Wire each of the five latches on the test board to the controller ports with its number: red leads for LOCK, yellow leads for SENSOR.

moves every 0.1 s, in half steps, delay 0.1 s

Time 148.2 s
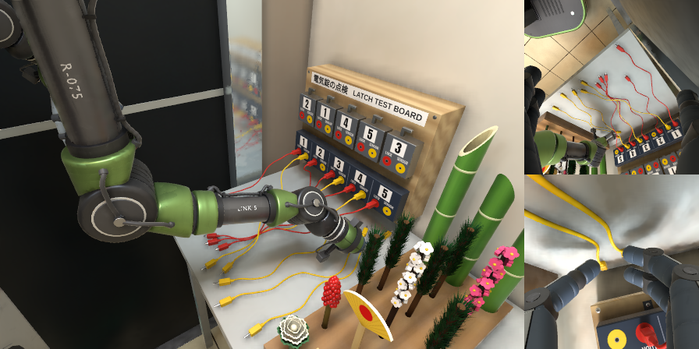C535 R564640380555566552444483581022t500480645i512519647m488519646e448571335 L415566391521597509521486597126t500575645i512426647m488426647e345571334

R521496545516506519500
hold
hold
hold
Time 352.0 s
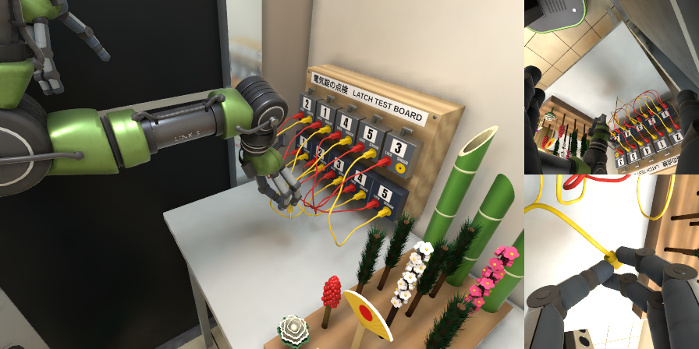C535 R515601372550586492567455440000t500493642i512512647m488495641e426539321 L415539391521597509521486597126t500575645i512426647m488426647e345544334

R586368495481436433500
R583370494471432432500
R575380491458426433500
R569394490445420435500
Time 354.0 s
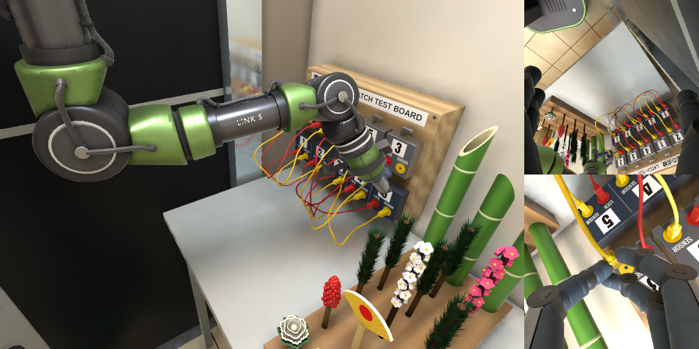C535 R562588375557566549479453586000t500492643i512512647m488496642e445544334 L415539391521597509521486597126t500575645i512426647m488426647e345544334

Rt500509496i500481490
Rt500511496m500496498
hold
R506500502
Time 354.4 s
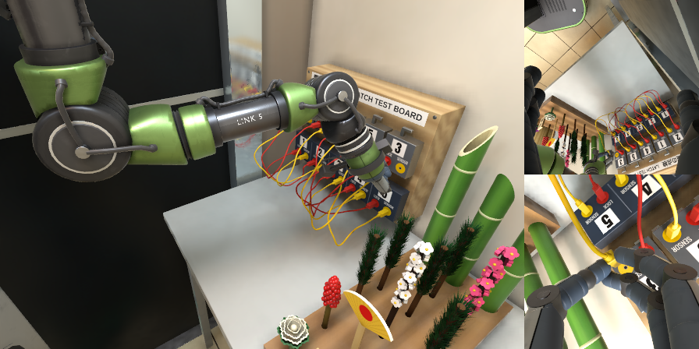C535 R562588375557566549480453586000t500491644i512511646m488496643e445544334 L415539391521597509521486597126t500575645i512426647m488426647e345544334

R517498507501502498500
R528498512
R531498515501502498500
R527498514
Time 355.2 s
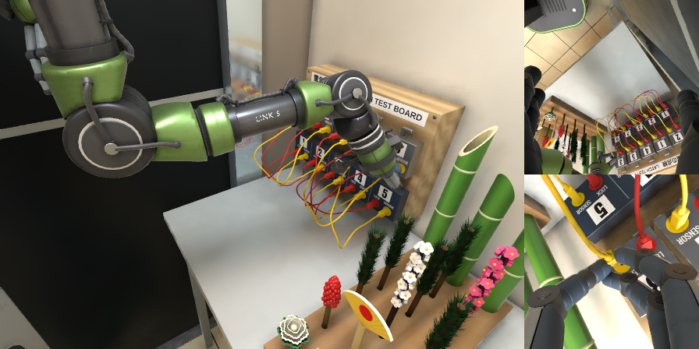C535 R569588378558565549480453586000t500491644i512511646m488496643e452544337 L415539391521597509521486597126t500575645i512426647m488426647e345544334

R506496502
R507498504
R512500508
R519500514t500513494i500480490m500495497
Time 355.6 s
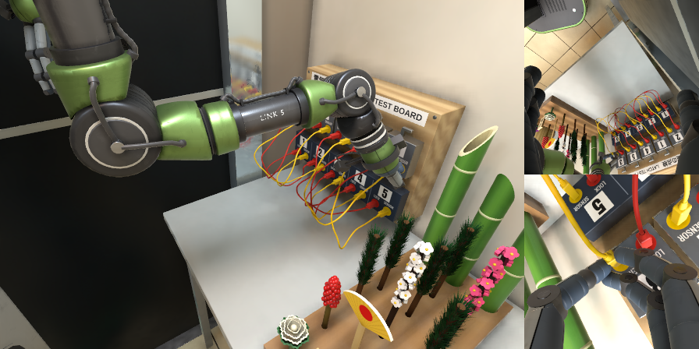C535 R571588379558565549480453586000t500491644i512511646m488496643e454544337 L415539391521597509521486597126t500575645i512426647m488426647e345544334

R528500518t500517492i500478489m500492495
R530500519t500520489i500475487m500489493
Rt500523487i500473486m500487492
Rt500526484i500471483m500486490
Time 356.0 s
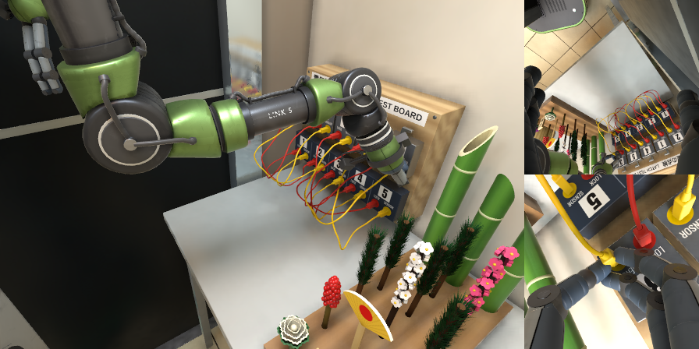C535 R574588381558566549480453586000t500491644i512510645m488495642e458543339 L415538391521597509521486597126t500575645i512426647m488426647e345544334

Rt500531478i500472485m500485489
hold
Rt500529480i500471485m500485490
Ri500469483
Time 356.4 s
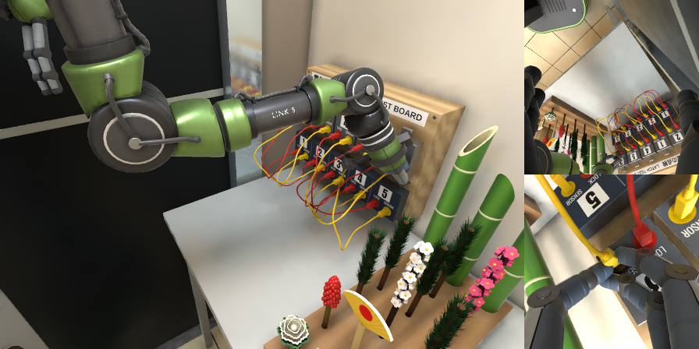C535 R574588381558566549480454586000t500493642i512512646m488494641e458543339 L414538391521597509521486597126t500575645i512426647m488426647e345544334

R509498505
R507498504
R502496501t500527482
R500494500t500515492i500483493m500493495
Rt500501500i500499500m500499500
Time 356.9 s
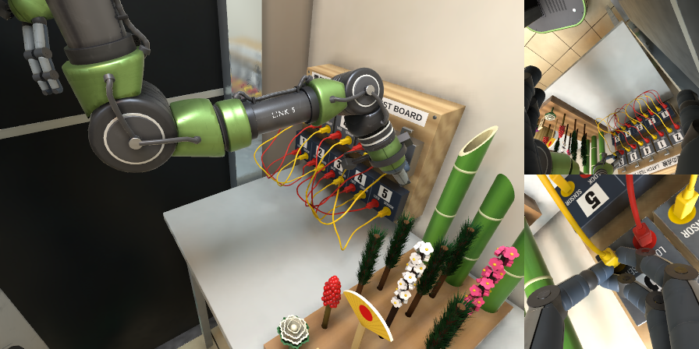C535 R574588382558566549480454586000t500493642i512512646m488493641e458543339 L415539391521597509521486597126t500575645i512426647m488426647e345544334

R499496502t500499500i500501500m500501500
Rt500498500i500503500m500502500
Rt500498499i500503500m500504500
R500496500t500495500i500505499m500513502
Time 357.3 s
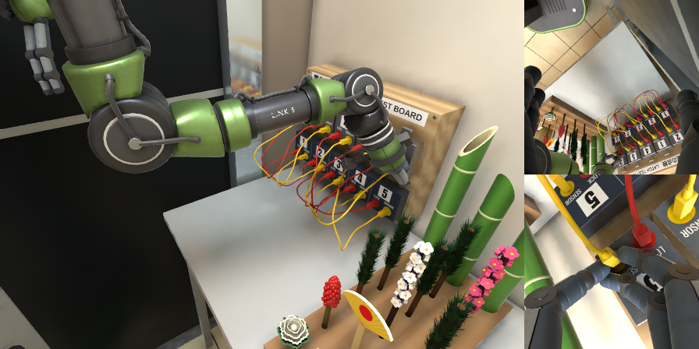C535 R574588382558565549480453586000t500490643i512515647m488494641e458543339 L415539391521597509521486597126t500575645i512426647m488426647e345544334

Rt500495502i500504500m500518505
Rt500494502i500501500m500521506
Rt500496502m500522507
Rt500497501m500524507
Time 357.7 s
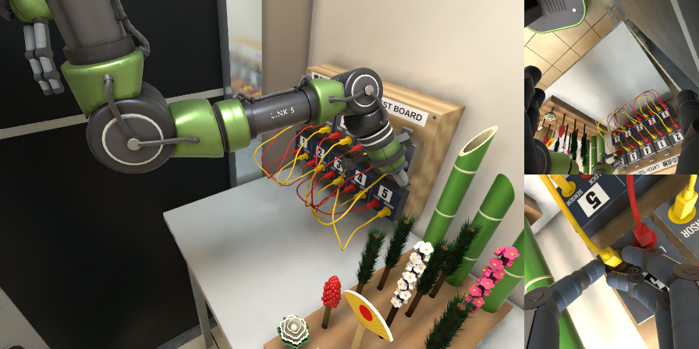C535 R574588381558566548480453586009t500484644i512518646m488503641e458543339 L415539391521597509521486597126t500575645i512426647m488426647e345544334

R499496502499500498500m500525507
R492496500495498496500m500525507
R484498498493498496500m500525507
R479502494491498495500m500523506
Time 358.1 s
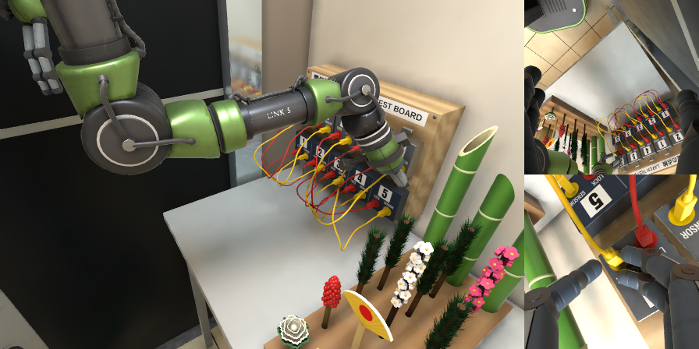C535 R573588380559566548480455587017t500482645i512517646m488515644e456544338 L415538391521597509521486597126t500575645i512426647m488426647e345544334

R481502495493498496500m500519505
Rm500512503
Rm500504501
Rm500499500
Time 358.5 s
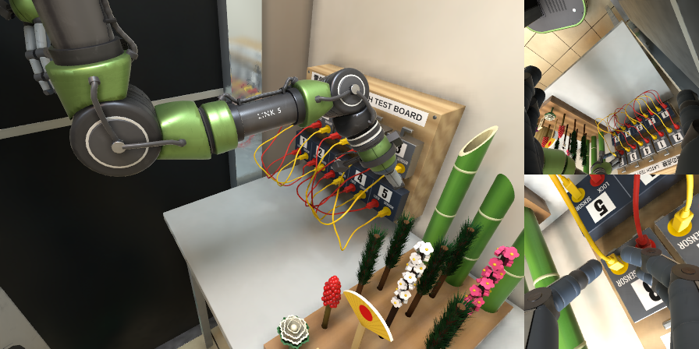C535 R570588380559566546478459588026t500482645i512517646m488532650e453544337 L415539391521597509521486597126t500575645i512426647m488426647e345544334

Rm500496499
Rm500493499
R497500497m500490498
R496502493498500499500m500490498
R494502492t500504500i500496500m500490498
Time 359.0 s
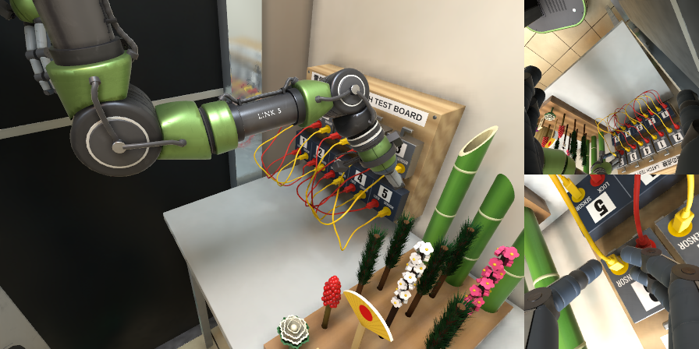C535 R570588380559566546478459588022t500482645i512517646m488524648e453544337 L415539391521597509521486597126t500575645i512426647m488426647e345544334

R496502493m500492499
Rt500504500i500496500m500493499
R499502498t500504500i500496500m500494499
Rt500504500i500496500m500499499
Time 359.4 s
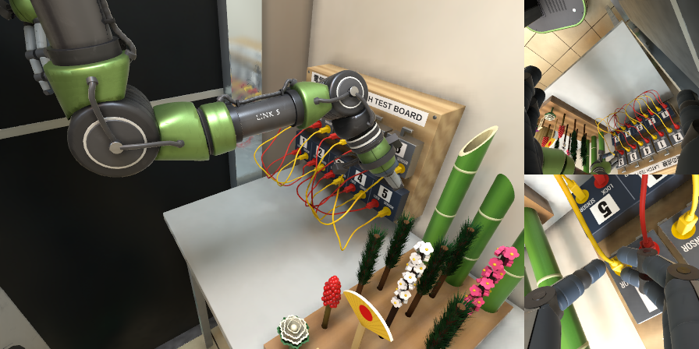C535 R570589379559567545478460589011t500486645i512513646m488515647e453544337 L415539391521597509521486597126t500575645i512426647m488426647e345544334

Rt500504500i500496500
Rt500504500i500495500
Rt500504500i500495500m500499500
Rt500499500i500495500m500500501
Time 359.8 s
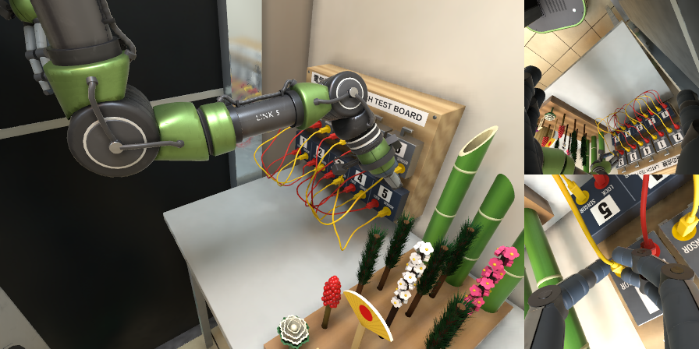C535 R570589379559567545478460589005t500491645i512509647m488516646e453544337 L415539391521597509521486597126t500575645i512426647m488426647e345544334

Rt500503498i500497498m500497499
Rt500511494i500492495m500490496
Rt500515493i500490495m500488495
R501498498
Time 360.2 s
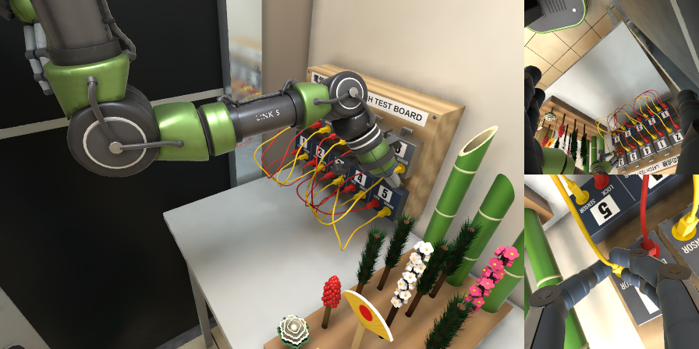C535 R570589379559567545478460589002t500493644i512506645m488516647e453544337 L415539391521597509521486597126t500575645i512426647m488426647e345544334

R504500501
R508500502
R513498506t500514493i500489495m500485495
R516498509t500515492i500487494m500484494
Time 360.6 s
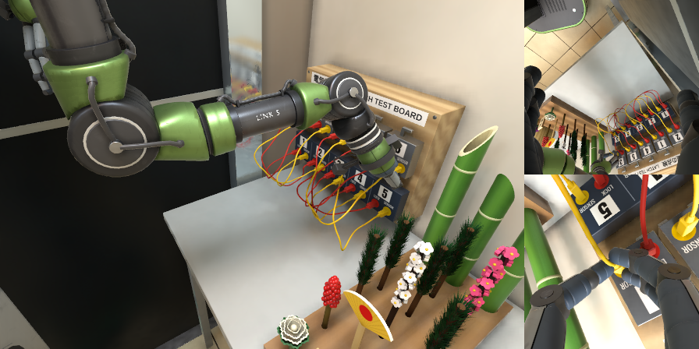C535 R570589379559567545478460589000t500494644i512506646m488517647e453544337 L414538391521597509521486597126t500575645i512426647m488426647e345544334

R520498510t500517491i500486493m500482493
R523496513
R525496513
R527496514t500514493i500489495m500484494
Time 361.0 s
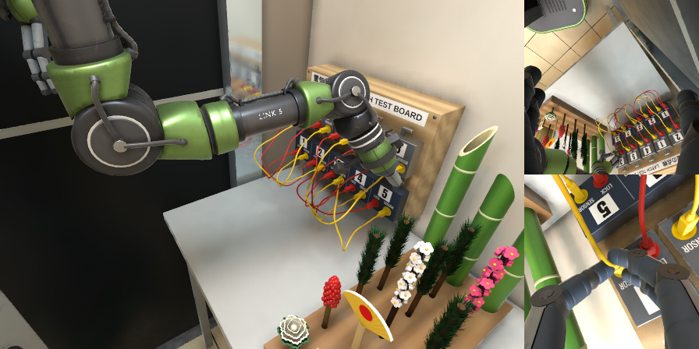C535 R570589380559567545478460589000t500494643i512505645m488517646e455544338 L414538391521597509521486597126t500575645i512426647m488426647e345544334

Rt500511495i500492496m500488496
Rt500507497i500496498m500491497
Rt500503500i500499500m500494499
hold
